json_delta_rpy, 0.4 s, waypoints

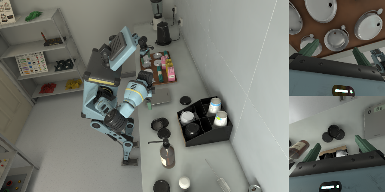R 376 -280 248, -1 0 -100, -1 100 0, 110. L 331 470 79, 1 -1 -100, -48 -87 0, 110. Base. Camera 479 -1173 1165, -10 72 -69, 99 0 -15

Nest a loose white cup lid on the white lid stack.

{"right": {"position": {"x": 0.7, "y": -0.5, "z": -0.3}}, "left": {"position": {"x": -2.8, "y": 2.6, "z": -4.8}, "rotation": {"roll": 0.2, "pitch": 0.1, "yaw": -0.1}}}
